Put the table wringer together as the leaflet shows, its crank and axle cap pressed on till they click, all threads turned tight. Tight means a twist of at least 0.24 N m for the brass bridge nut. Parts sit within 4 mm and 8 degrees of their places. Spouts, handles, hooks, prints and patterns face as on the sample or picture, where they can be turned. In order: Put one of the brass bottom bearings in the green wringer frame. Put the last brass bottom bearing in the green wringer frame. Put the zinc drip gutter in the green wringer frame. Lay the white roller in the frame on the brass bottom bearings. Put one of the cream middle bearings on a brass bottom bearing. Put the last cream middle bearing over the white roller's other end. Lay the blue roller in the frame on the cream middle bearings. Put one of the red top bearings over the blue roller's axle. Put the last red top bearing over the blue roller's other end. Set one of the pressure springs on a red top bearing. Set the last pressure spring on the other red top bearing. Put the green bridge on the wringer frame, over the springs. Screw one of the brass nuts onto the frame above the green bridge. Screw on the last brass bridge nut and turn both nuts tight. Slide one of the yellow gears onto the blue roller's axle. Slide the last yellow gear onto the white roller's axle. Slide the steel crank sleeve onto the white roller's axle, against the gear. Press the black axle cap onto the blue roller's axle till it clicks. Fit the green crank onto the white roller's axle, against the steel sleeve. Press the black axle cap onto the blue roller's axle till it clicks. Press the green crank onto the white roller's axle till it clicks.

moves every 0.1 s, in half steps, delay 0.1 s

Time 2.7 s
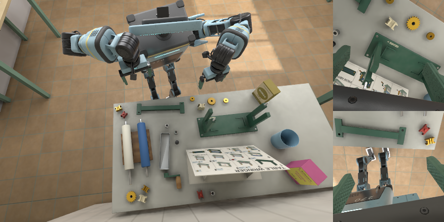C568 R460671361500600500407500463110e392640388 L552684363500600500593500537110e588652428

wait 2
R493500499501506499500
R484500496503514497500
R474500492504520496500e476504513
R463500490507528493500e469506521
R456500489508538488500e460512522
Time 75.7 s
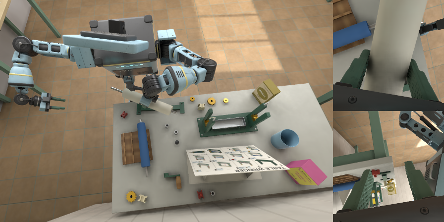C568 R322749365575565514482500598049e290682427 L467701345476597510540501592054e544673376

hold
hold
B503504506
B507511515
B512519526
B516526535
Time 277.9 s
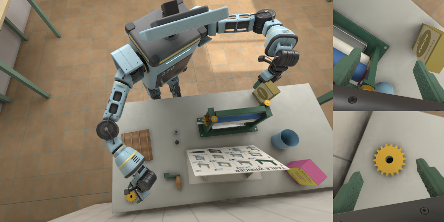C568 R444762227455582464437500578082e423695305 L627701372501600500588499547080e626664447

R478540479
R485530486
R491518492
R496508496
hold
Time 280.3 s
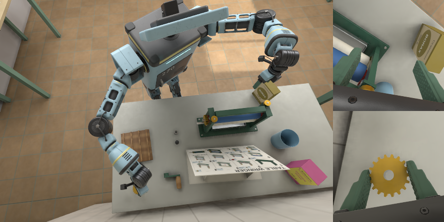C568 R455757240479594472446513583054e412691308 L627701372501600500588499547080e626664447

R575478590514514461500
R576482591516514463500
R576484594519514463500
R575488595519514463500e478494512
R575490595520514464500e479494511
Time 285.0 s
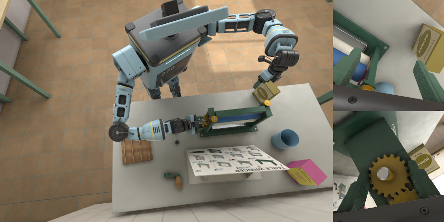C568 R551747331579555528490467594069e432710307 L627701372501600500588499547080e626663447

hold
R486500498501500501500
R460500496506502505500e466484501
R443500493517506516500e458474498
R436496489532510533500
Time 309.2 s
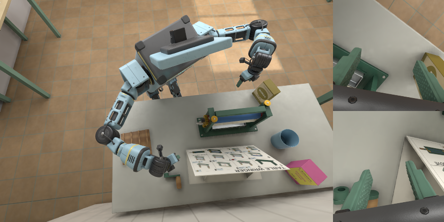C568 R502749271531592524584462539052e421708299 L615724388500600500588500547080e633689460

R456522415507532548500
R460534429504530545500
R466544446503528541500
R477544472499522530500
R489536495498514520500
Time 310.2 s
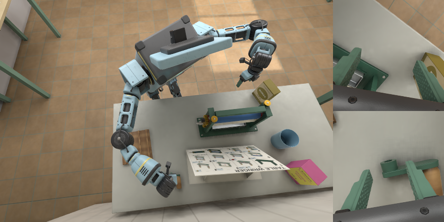C568 R492761255497597524600500510052e438708295 L615724388500600500588500547080e633689460

R499518504
R500534508500498500500
R499542510
R499538510
R499528507
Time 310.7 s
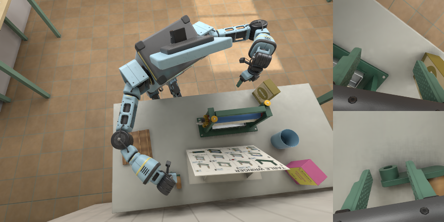C568 R492769257497597524599500511052e436711295 L615724388500600500588500547080e633689460

R500516503
R499508501
hold
hold
R500500500500500500460
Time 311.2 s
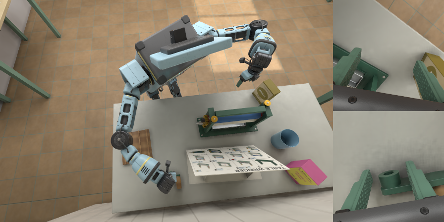C568 R492771257497597524599500511052e436712295 L615724388500600500588500547080e633689460

R500500500500500500460
R501500499500500500460
R500500500500500500470
hold
R500500500
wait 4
R500484500500492497500
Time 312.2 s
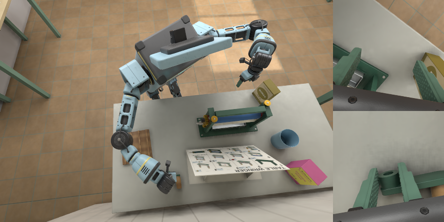C568 R492771257497597524599500511029e436712295 L615724388500600500588500547080e633689460

R500466500500482494500
R496458507498466487500
R491460519497448483500
R482468527498440482500
R478478535498438482500
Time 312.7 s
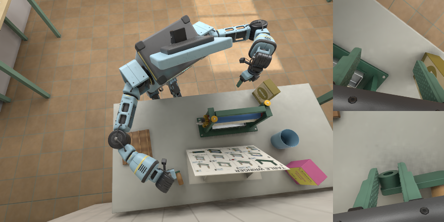C568 R490763260499598522591492541029e430709296 L615724388500600500588500547080e633689460

R479488540498438482500
R483488542497440483500e451488514
R490488543497440483500
R497488547497438483500
R504488548497438483500
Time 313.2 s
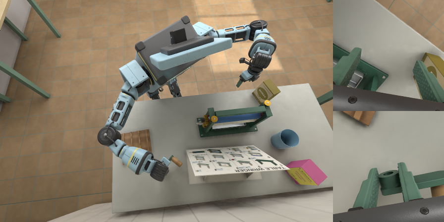C568 R486760271502598519550482585029e418707300 L615724388500600500588500547080e633690460

R508490546497438483500
R511490546495438485500
R513490545495440485500
R515490545495438485500
R515490545495438485500
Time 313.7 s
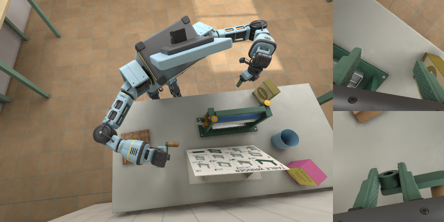C568 R489757284505599516492484598029e414708302 L615724388500600500588500547080e633690460

R518490545494438486500
R520490543494438486500
R520492543494438486500e504494498
R521492545493438487500
R521490545493438487500
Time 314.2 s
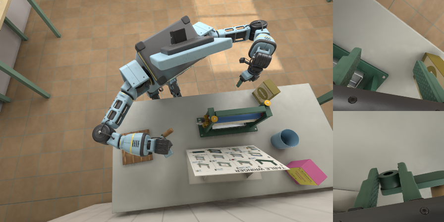C568 R494755296509599513437495577029e414707302 L615724388500600500588500547080e633690460

R522492543493438487500
R522492540491438489500
R522492540491438489500
R525492540491438489500
R527494539490438490500e525498491
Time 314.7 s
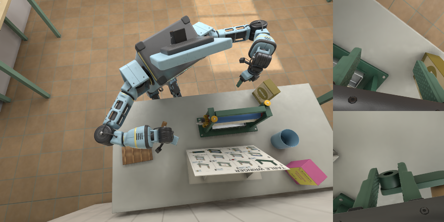C568 R501753307513599511404510528029e417708300 L615724388500600500588500547080e633690460

R528494537491438492500e529496489
R528492537491438492500e532498489
R529492536488438492500e534502488
R532492536487438490500e536502488
R535494533488438492500e539502488
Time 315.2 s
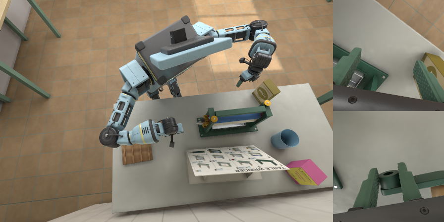C568 R509751317516598508407518468029e426708297 L615724388500600500588500547080e633690460

R536494529487438493500e544500489
R540494524486440492500
R543494521486438492500
R544494517484438493500
R546492516484438493500
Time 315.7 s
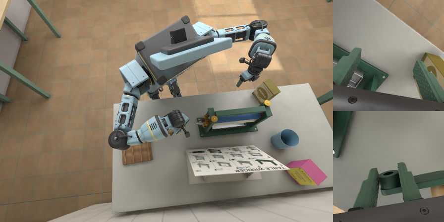C568 R520750324520598506443517420029e439709294 L615724388500600500588500547080e633690460

R547494514484438493500
R546494513483440495500e552492497
R543494513483442495500e547490497
R538496509486448495500e537494499
R531498505489464498500
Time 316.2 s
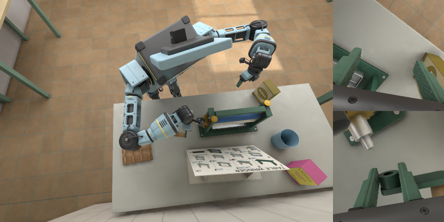C568 R532749328523597504496505400029e451708294 L615724388500600500588500547080e633690460

R524496504493478499500
R519498504
R514498502497496500500
R508498500
hold
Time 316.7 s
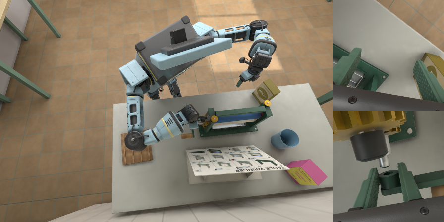C568 R538749328524597503512500401029e456708294 L615724388500600500588500547080e633690460

hold
hold
R504498504499502501500
R509496505
R510496504
R509498503499500501500
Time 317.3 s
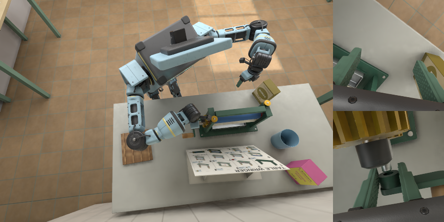C568 R539748329523597502511500401029e459708294 L615724388500600500588500547080e633690460

R507498501
R508498500
hold
hold
hold
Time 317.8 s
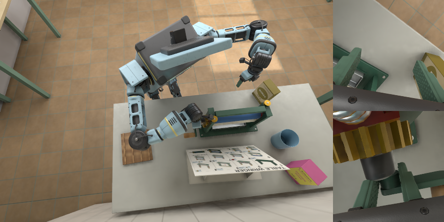C568 R541748329523597502511500401029e460707294 L615724388500600500588500547080e633690460

hold
hold
R511500502500500500500
R523500505500500497500
R526500505500500494500
R521500504
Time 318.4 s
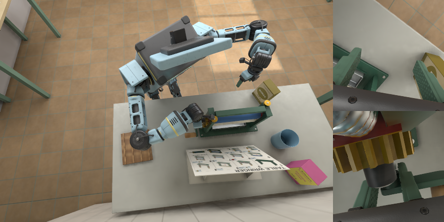C568 R544748330524597502511500401029e463708294 L615724388500600500588500547080e633690460

R524500504
R531500505
R534500505
R534500505
R531500505
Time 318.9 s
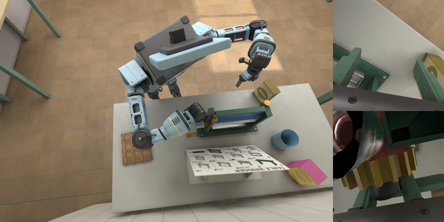C568 R546748330523597502511499401030e466707295 L615724388501600500588499547080e633690460

R528498505501500493500
R521500504
hold
hold
hold
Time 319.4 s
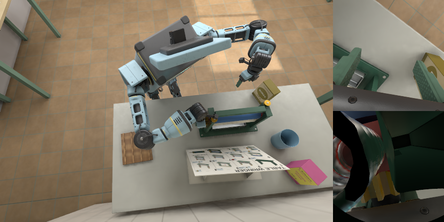C568 R548748330524597502511499401024e467708295 L615724388501600500588499547080e633690460

hold
hold
hold
hold
hold
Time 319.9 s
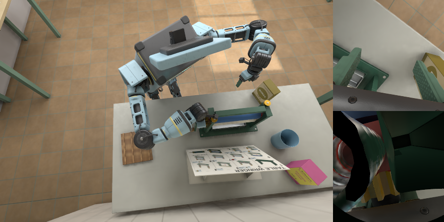C568 R548748330524597502511499401024e467708295 L615724388501600500588499547080e633690460

L506502500
hold
hold
R507500501500500497500
R496500502500500500500
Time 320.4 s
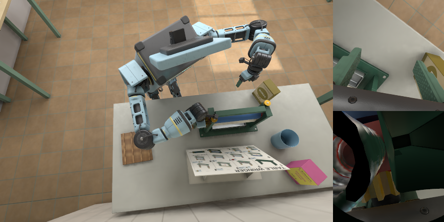C568 R548748330524597502511499401024e467708295 L615724388501600500588499547080e633690460

R482500499
R472500498500500503500
R470500497
R473500497
hold
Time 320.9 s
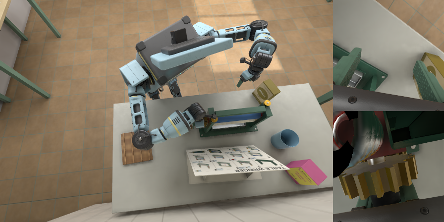C568 R543748330523597502511499401024e462708294 L616724388500600500588500547080e633690460

hold
hold
R500500500
hold
hold
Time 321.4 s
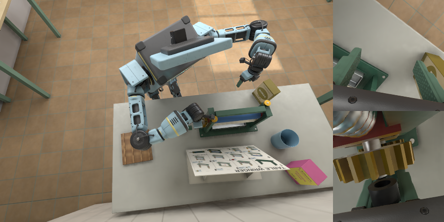C568 R542748329523597502511500401024e462708294 L615724388500600500588500547080e633690460

hold
hold
R490500499
R483500498
R483500498
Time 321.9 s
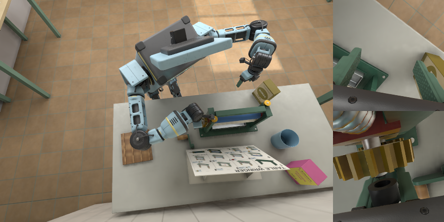C568 R541748329523597502511500401024e460708294 L615724388500600500588500547080e633690460

R486500498
hold
hold
hold
R508500500
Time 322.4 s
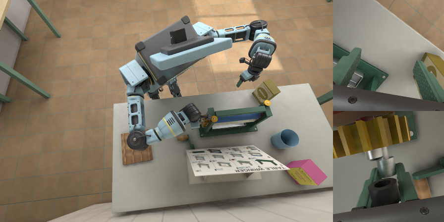C568 R539748329523597502511500401024e458708294 L615724388500600500588500547080e633690460

R517500502
R521500504
R520500502
R516502501
R511502502
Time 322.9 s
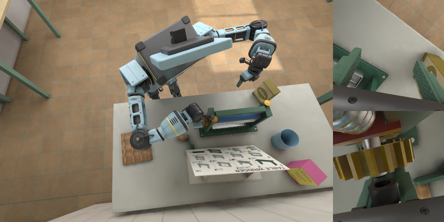C568 R543748329523597502511500401024e463708294 L615724388500600500588500547080e633690460

hold
hold
R500500500
hold
R501500499
R506498500
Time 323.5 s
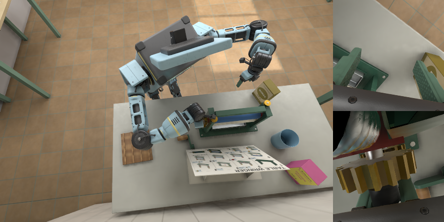C568 R544748330523597502511500401024e464708295 L615724388500600500588500547080e633690460

R508498500
R510500501
R511500502
R507500501
hold
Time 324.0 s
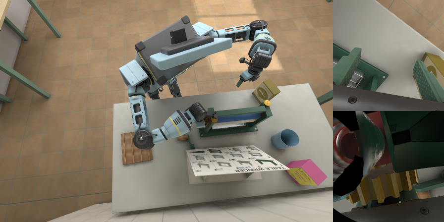C568 R547748330523597502511500401024e466708295 L615724388500600500588500547080e633690460

hold
hold
R500500500500500500514
hold
hold
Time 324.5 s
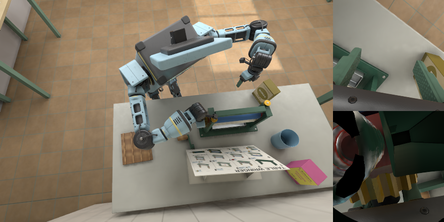C568 R547748330523597502511500401038e466708295 L615724388500600500588500547080e633690460

hold
R500498500
R496488499501500499500
R490476499501500496500
R490464499502500483500
R494454497503500467500
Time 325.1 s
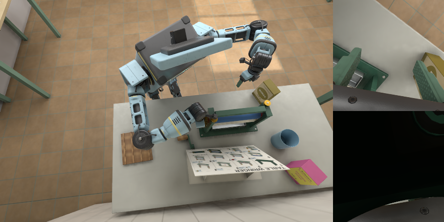C568 R545745330526597503511500401038e462707294 L615724388500600500588500547080e633690460

R494454497505500466500
R497460500505498472500e449500496
R503474500502498480500e469498498
R506486500501500490500
R504494501501500496500
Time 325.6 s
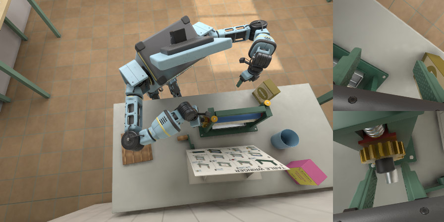C568 R545735329549587506512500401038e451707293 L615724388500600500588500547080e633690460

hold
hold
R501500501500500500462
R500500503
hold
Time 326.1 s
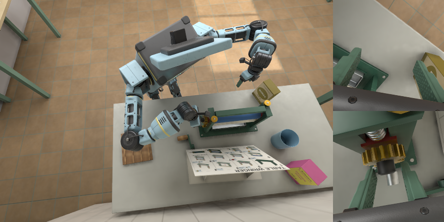C568 R545734330550586506512500401029e451707293 L615724388500600500588500547080e633690460

hold
hold
hold
hold
R506502500
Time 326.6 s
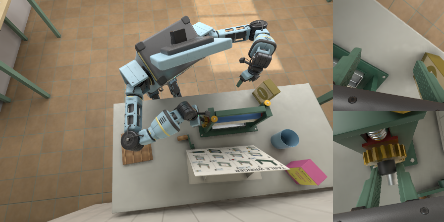C568 R545734330550586506512500401024e451707293 L615724388500600500588500547080e633690460

R508502500500500497500
R513500501
R518500501500500497500
R524500504
R530500503
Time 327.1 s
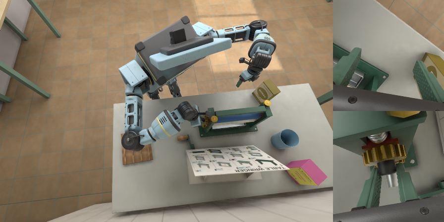C568 R546734330550586506511500401024e453707294 L615724388501600500588499547080e633690460

R533502503
R537502505
R537500505
R534500505
hold
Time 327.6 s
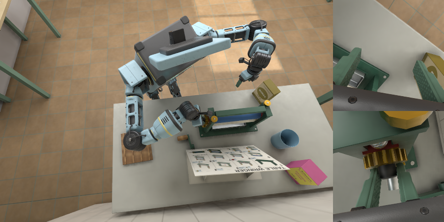C568 R548734330549587505511500401024e456707294 L614724388501600500588499547080e633690460

hold
hold
R527500503
R521500504
R510500501501500496500
R500500500
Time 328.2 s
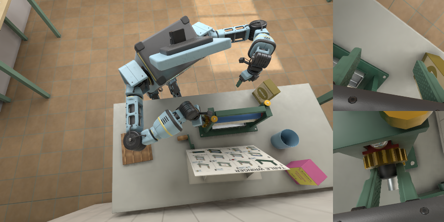C568 R548734330550587506512500401024e455707294 L615724388501600500588499547080e633690460

R494500500
R490500499
R490500499
hold
hold
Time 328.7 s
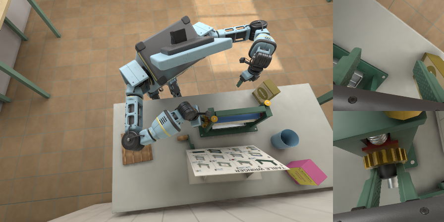C568 R546734330551586506512500401024e452707293 L615724388500600500588500547080e633690460

R504500501
R510500501
R510500501
R506500500500500500510
hold
hold
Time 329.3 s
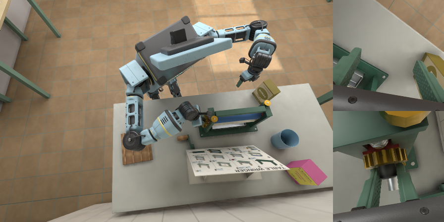C568 R548734330550586506512500401032e454707294 L615724388500600500588500547080e633690460

hold
hold
hold
R477500498501504501500
R455500493503510503500
R446500485509528511500
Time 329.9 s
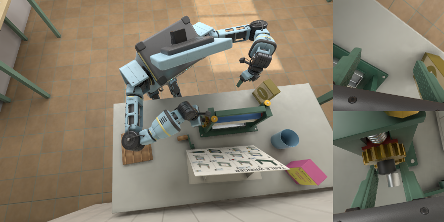C568 R543734329550587505508501400034e449707293 L615724388500600500588500547080e633690460

R454500476513548518496
R471510461513556521500
R486524448513558521500e503490500
R491534445512560519500
R490540449509560517500
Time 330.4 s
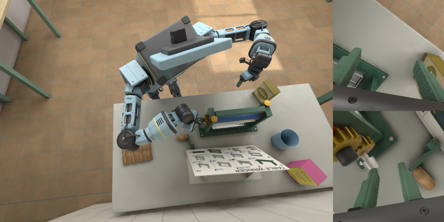C568 R535738318534594495457511410030e447705293 L615724388500600500588500547080e633690460

R489546456508560515500
R489550462505560515500
R488554466500562514500
R488552472499562513500
R488552478499558510500
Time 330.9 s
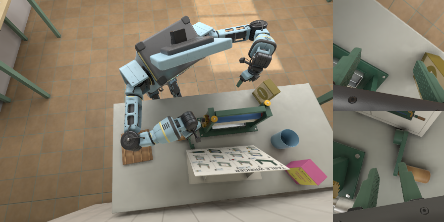C568 R532752308514598485414505449030e451709294 L615724388500600500588500547080e633690460

R490548482496554507500
R495538487495542506500
R498524493497528503500
R500512497499514501500
hold
